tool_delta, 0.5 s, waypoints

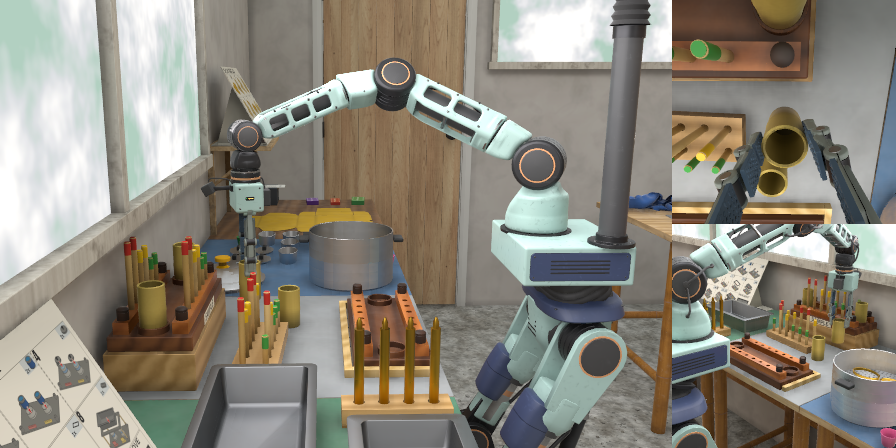R -195 402 1451, 0 100 0, -29 0 96, 47. Base. Camera 541, 0 21 98, 100 0 0

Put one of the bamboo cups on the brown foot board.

R422491437500500500492
